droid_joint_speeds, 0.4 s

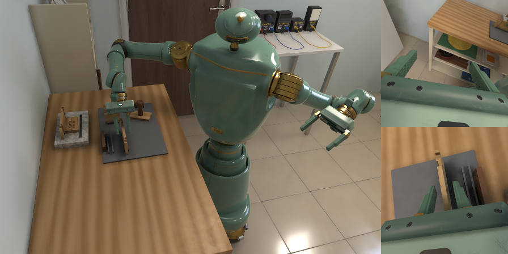R joints 66 81 -59 124 -109 60 -22, 483 -281 929, 43 45 -78, 73 -69 0, 35. L joints -44 30 96 140 -82 92 -62, 254 410 1063, 76 -44 -48, -51 -86 -2, 110. Torso joints 250. Base. Camera 1212 402 1728, -70 -36 -62, -50 86 6

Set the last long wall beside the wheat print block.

[0.00, -0.01, 0.00, 0.00, -0.04, 0.01, 0.01, 1.00, 0.00, 0.00, 0.00, 0.00, 0.00, 0.00, 0.00, 0.00, 0.000, 0.000, 0.000, 0.000]
